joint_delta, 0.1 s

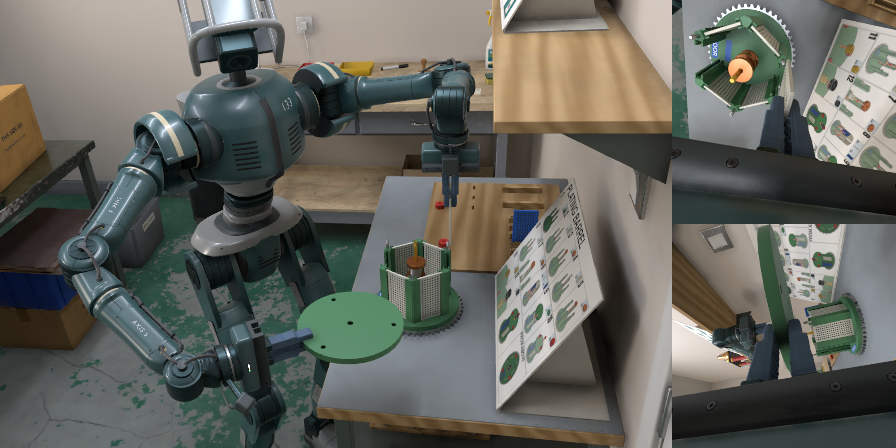R joints 67 55 -87 65 3 65 -21, 566 -239 185, 27 96 -2, -1 -2 -100, 12. L joints 100 38 -86 89 -82 101 4, 501 186 264, 0 0 -100, 73 68 0, 3. Torso joints 444. Base. Camera 1310 -680 905, -71 50 -50, 62 78 -8

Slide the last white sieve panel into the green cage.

R497500502500504502497489 L487465496472488486479497
